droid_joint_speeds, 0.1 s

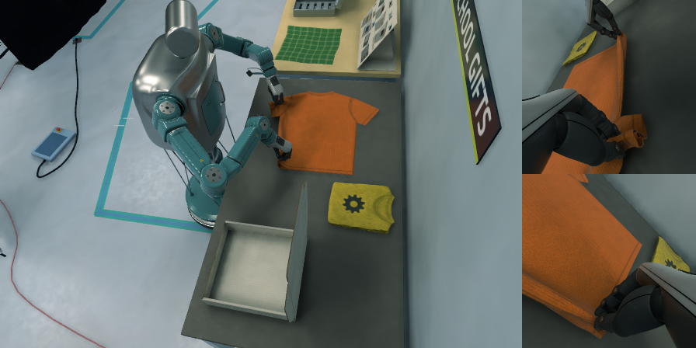R joints 74 44 -80 120 45 -85 75, 465 -152 54, -18 0 -98, 98 0 -18, 0, tips 15 39 125, 22 51 126, 6 50 126. L joints 25 45 -29 136 49 -80 7, 386 164 58, -2 3 -100, -68 74 4, 0, tips 15 -37 126, 23 -51 126, 4 -50 126. Torso joints 262. Base. Camera 724 -1012 1230, -23 53 -82, 97 21 -13

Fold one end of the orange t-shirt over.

[0.02, -0.02, 0.02, -0.06, 0.07, 0.00, -0.05, 1.00, 0.000, 0.000, 0.000, 0.000, 0.000, 0.000, 0.000, 0.000, 0.000, 0.38, -0.21, -0.04, -0.06, -0.10, -0.49, 0.48, 1.00, 0.000, 0.000, 0.000, 0.000, 0.000, 0.000, 0.000, 0.000, 0.000, 0.000, 0.000, 0.000, 0.00]
